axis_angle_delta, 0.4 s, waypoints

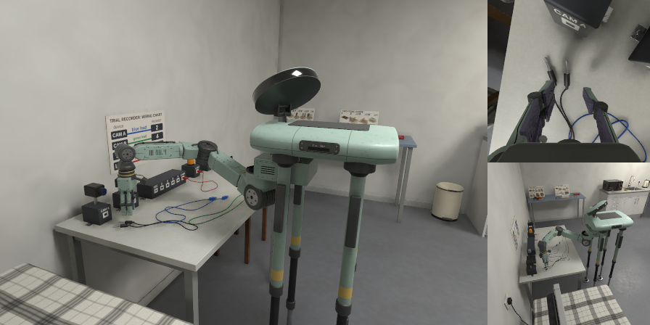R 760 178 70, 0 0 -100, 40 -91 0, 50. Base. Camera -160 1100 598, 38 -89 -25, -92 -40 2

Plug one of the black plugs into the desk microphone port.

position: -0.3 0.3 -4.6; gripper: 2.1
